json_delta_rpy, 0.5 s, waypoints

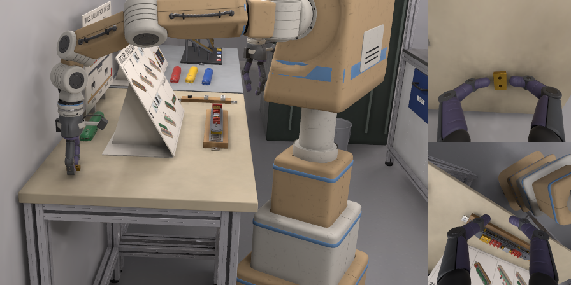R 267 -119 110, 0 0 -100, -87 50 0, 33, tips 0 -25 146, 0 25 146. L 450 500 -2, 0 0 -100, -58 81 0, 31, tips 0 24 130, 0 -24 130. Base. Camera -473 1439 548, 46 -82 -34, -86 -50 4

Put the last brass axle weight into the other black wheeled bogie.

{"right": {"position": {"x": 0.0, "y": 0.0, "z": 0.1}, "rotation": {"roll": 0.1, "pitch": 0.0, "yaw": 0.0}, "thumb": {"thumb_x": 0.0, "thumb_y": -0.8, "thumb_z": 0.0}, "index": {"index_x": 0.0, "index_y": -0.2, "index_z": 0.0}}, "left": {"position": {"x": -0.3, "y": 0.0, "z": -1.6}, "grip": 0.19, "thumb": {"thumb_x": 0.0, "thumb_y": 0.2, "thumb_z": 0.1}, "index": {"index_x": 0.0, "index_y": 7.5, "index_z": 0.5}}, "base": {"forward": 0.0, "left": 0.2, "turn_left": 0.0}}
